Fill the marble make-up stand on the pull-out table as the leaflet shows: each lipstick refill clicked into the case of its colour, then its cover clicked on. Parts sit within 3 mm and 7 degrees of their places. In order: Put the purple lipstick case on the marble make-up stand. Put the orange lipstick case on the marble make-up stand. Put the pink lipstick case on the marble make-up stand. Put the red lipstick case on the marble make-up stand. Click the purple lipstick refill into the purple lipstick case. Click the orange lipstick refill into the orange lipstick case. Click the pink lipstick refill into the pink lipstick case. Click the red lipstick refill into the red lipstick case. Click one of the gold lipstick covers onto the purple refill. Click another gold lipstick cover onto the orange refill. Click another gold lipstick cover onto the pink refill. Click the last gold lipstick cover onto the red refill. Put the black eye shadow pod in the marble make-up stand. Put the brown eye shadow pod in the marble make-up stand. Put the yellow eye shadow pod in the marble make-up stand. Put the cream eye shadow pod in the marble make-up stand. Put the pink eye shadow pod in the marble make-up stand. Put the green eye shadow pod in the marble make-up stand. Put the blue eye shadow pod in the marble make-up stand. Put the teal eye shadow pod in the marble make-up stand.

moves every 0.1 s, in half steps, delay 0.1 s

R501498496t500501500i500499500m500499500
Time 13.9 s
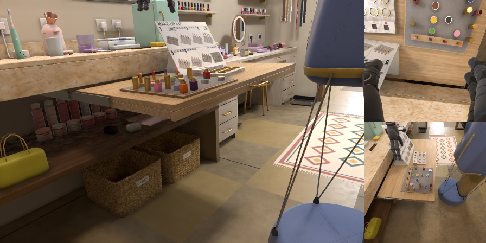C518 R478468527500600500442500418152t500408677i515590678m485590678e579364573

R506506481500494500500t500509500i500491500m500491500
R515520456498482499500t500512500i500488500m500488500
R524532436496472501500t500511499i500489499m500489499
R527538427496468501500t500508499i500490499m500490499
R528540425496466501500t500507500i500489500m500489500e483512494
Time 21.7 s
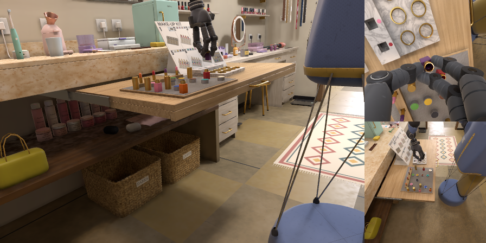C518 R526516538517598491552483416000t500486675i515519679m485495670e593375600

R528502604
R528502604e553530560
R530502605501498498500e555552574
R529504607501498496500e553552567
R528506604e546530545
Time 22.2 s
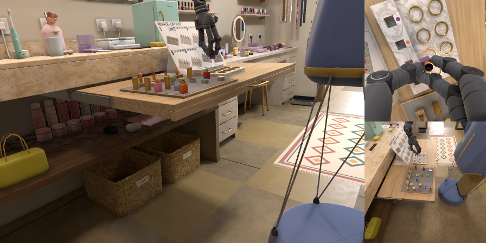C518 R534518568519598491552482417000t500486675i515519679m485495670e609384616

R526510598i500469485e539522534
R524516586e535542541
R518526559503500497500e519550536
R508528532e500534519
R503518510
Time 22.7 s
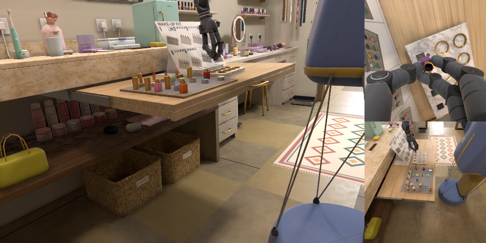C518 R539524588520598491552482417000t500486675i515519679m485494670e617392626

hold
hold
hold
hold
hold
R499498497
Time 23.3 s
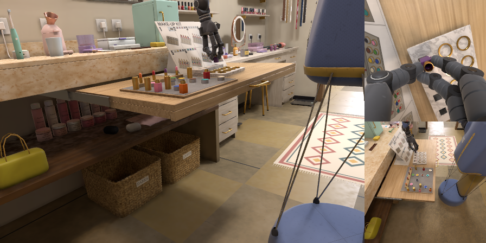C518 R539524589521598492552482416000t500486675i515519679m485494670e617393626

R497496497
hold
hold
hold
R501508496499500502500
R500516494501500504500
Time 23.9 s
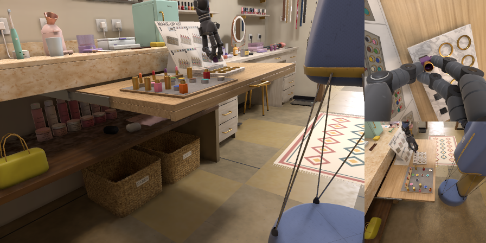C518 R539524589520598492552482416000t500486675i515519679m485494670e617393626

hold
R501500496t500517492i500468484
hold
R501498496
hold
hold
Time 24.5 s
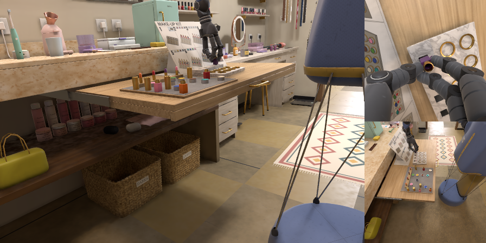C518 R539527588519598492552483416000t500486675i515518679m485494670e617394627

R503498499
hold
hold
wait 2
R499500496499498502500
R499504496
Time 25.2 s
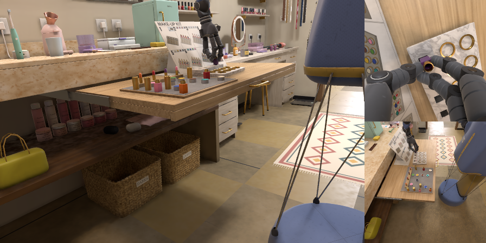C518 R539527588518598492553483417000t500486675i515518679m485494670e617394627

R501506498
hold
hold
hold
hold
hold
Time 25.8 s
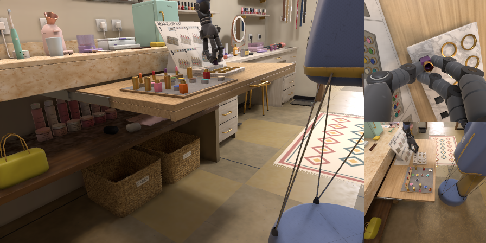C518 R539528588518598492553484417000t500486675i515518679m485494670e617395627

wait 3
R501498496
R501502496t500517493i500467483
R501504498
R501504498
hold
